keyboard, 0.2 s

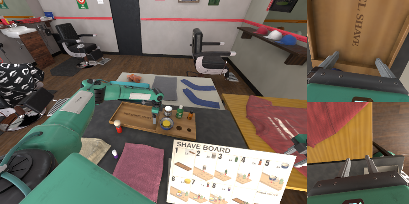R 646 558 234, 0 100 0, -6 0 -100, 45. L 22 670 598, 0 100 -1, 24 1 97, 110. Base. Head 27 41. Camera 696, 0 66 75, 100 0 0

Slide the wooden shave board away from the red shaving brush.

L> d9 s3
